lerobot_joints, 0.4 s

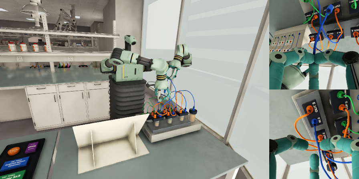R joints 113 1 -114 70 -82 85 86, 550 62 298, 2 12 -99, -64 77 8, 23, tips 0 -20 133, 17 10 133, -17 10 133. L joints 106 52 -77 107 -97 106 129, 454 181 414, 8 -42 -91, -16 89 -42, 0, tips 0 8 133, 7 -4 133, -6 -4 134. Torso joints 419. Base. Camera 1238 -442 658, -86 38 -33, 39 92 4
{"right_j1.pos": 113.3, "right_j2.pos": 0.9, "right_j3.pos": -113.9, "right_j4.pos": 69.5, "right_j5.pos": -81.7, "right_j6.pos": 84.7, "right_j7.pos": 85.8, "right_grip.pos": 17, "right_thumb_x.pos": 0.0, "right_thumb_y.pos": -19.9, "right_thumb_z.pos": 132.7, "right_index_x.pos": 17.0, "right_index_y.pos": 9.7, "right_index_z.pos": 133.0, "right_middle_x.pos": -16.9, "right_middle_y.pos": 10.2, "right_middle_z.pos": 132.7, "left_j1.pos": 106.4, "left_j2.pos": 51.5, "left_j3.pos": -76.9, "left_j4.pos": 107.2, "left_j5.pos": -97.2, "left_j6.pos": 105.9, "left_j7.pos": 128.5, "left_grip.pos": 0, "left_thumb_x.pos": 0.0, "left_thumb_y.pos": 7.5, "left_thumb_z.pos": 133.1, "left_index_x.pos": 6.8, "left_index_y.pos": -3.9, "left_index_z.pos": 132.8, "left_middle_x.pos": -6.4, "left_middle_y.pos": -4.4, "left_middle_z.pos": 133.6, "t1.pos": 419.2, "forward.pos": 0.0, "left.pos": 0.0, "turn_left.pos": 0.0}

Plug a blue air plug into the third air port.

{"right_j1.pos": 119.4, "right_j2.pos": 9.9, "right_j3.pos": -108.5, "right_j4.pos": 88.9, "right_j5.pos": -84.7, "right_j6.pos": 76.3, "right_j7.pos": 83.4, "right_grip.pos": 17, "right_thumb_x.pos": 0.0, "right_thumb_y.pos": -19.7, "right_thumb_z.pos": 132.8, "right_index_x.pos": 17.0, "right_index_y.pos": 9.5, "right_index_z.pos": 133.0, "right_middle_x.pos": -16.7, "right_middle_y.pos": 10.2, "right_middle_z.pos": 132.7, "left_j1.pos": 106.6, "left_j2.pos": 45.6, "left_j3.pos": -74.4, "left_j4.pos": 111.0, "left_j5.pos": -97.2, "left_j6.pos": 103.8, "left_j7.pos": 139.3, "left_grip.pos": 10, "left_thumb_x.pos": 0.0, "left_thumb_y.pos": -9.6, "left_thumb_z.pos": 118.7, "left_index_x.pos": -15.1, "left_index_y.pos": 8.9, "left_index_z.pos": 110.5, "left_middle_x.pos": 15.1, "left_middle_y.pos": 9.3, "left_middle_z.pos": 110.5, "t1.pos": 419.1, "forward.pos": 0.0, "left.pos": 0.0, "turn_left.pos": 0.0}
